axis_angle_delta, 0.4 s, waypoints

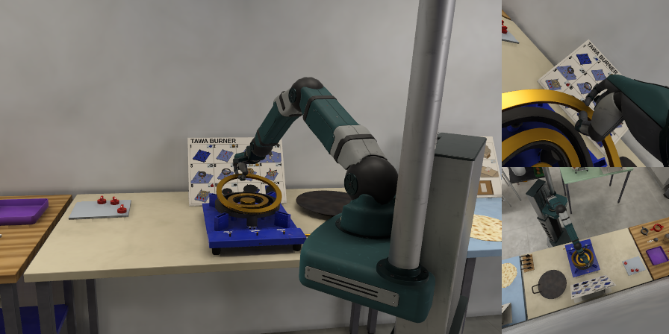R 695 -433 985, 25 -18 -95, 77 -55 31, 5, tips 17 32 107, 19 60 109, 6 45 62. Base. Camera -198 922 1464, 51 -82 -26, -85 -53 3

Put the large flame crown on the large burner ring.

position: 0.5 -0.2 -1.7; rotation: 0.57 0.82 0.01 5.0; gripper: 0.0; thumb: 0.3 2.0 -1.4; index: 0.3 -2.0 -1.4; middle: 0.0 0.0 0.0
base: 0.0 0.0 0.0
